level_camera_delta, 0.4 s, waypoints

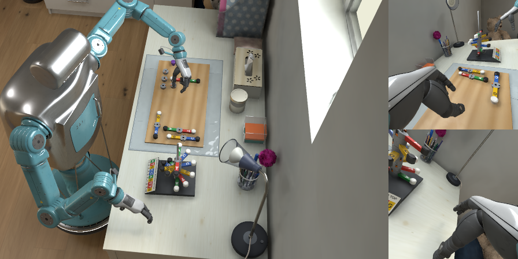R -171 1511 652, 0 100 0, 94 0 -34, 96, tips 15 -12 123, 21 106 124, 4 106 125. L -24 1505 1283, -29 90 -31, -72 0 69, 23, tips 15 -21 124, 15 -73 125, 6 -43 74. Base. Camera 1630, 3 82 57, 100 -3 0

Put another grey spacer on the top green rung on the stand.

R500500500 L487546602500506500501t500500500i500501500m500499500 B500500500
